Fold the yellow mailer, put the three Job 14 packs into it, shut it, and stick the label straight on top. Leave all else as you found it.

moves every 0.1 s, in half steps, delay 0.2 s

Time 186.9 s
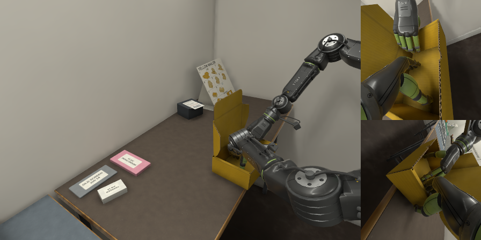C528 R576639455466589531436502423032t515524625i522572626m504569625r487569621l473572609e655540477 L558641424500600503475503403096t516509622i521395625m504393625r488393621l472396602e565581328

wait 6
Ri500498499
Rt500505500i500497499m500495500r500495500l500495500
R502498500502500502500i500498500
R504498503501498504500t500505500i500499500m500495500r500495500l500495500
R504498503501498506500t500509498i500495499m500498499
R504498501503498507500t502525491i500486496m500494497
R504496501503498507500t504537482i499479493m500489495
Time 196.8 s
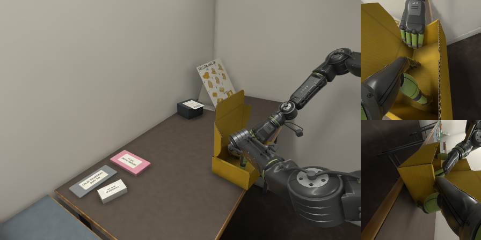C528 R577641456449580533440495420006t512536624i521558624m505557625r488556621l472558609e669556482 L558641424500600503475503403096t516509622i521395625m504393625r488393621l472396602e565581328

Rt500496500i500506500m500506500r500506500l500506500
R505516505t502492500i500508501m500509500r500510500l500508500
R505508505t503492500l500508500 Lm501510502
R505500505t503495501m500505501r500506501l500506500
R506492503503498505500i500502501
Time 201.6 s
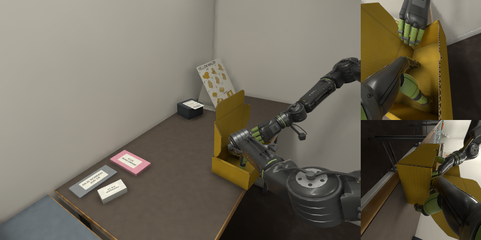C528 R578634457436562545441498419026t514526625i521567625m504567626r488568622l472569609e682567482 L558641424501600503476503403096t515508622i521395625m504394625r488393621l472396602e565581328

Re517530493
Re516532491
Re516534489 Lt498499500
Re514532488 Lm500503502
R500500498502502500500e514532488
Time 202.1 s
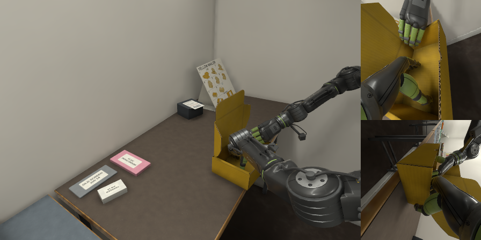C528 R578634457436562545441498419026t514526625i521567625m504567626r488568622l472569609e687575479 L558641424501600503476503403096t515508622i521395625m504394625r488393621l472396602e565581328

Re515534486
R500500498500500500500e515536484
Re515538482 Lt499500500
Re516542478
Re515546474 Lm500503501
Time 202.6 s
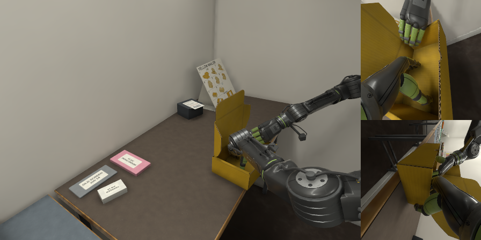C528 R578634457436562546441499420026t514526625i521567625m504567626r488568622l472569609e691585476 L558641424501600503476503403096t515508622i521395625m504394626r488393621l472396602e565581328

Re513548470
Re512552466
Re511556459
Re508540469 Lm500502502
hold
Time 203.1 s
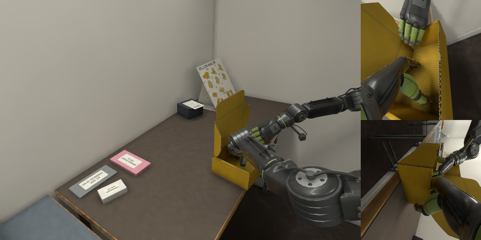C528 R578634457436562546441498419026t514526625i521567625m504567626r488568622l472569609e695598467 L558641424500600503476503403096t515509622i521395625m504394625r488393621l472396602e565581328

R500498500
Lt500499500
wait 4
Lm500503501
hold
hold
Rt501503500m500498500r500498500l500499500 Lt500497502i500502500m500504501r500502500l500501500
Rt501507500i500496501m500494500r500494500l500495500 Lt500487503i500512501m500513501r500513500l500509505
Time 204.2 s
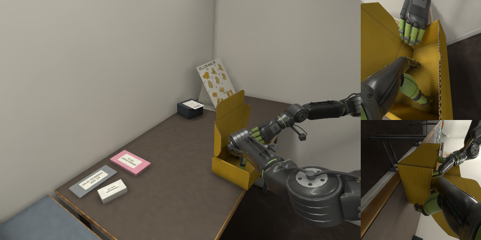C528 R578634457436562546441499420026t514526625i521567625m504567626r488568622l472569609e695600465 L558641424500600503475503403096t515508622i521395625m504393625r488393621l472396602e565581328

Ri500496500 Lt500488502l500508504
Rt500506500i500495500m500494500r500494500l500494500 Lt500490501i500509499m500513500r500512500
Rt500506500i500493500m500494500r500494500l500494500 Li500503500m500514501l500505502
Rt500505500i500495500m500499500r500494500l500494500 Lt500491501i500506500m500514501r500504500l500503501
Rt500506499i500499499r500494500l501494500 Lt500490501m500508501
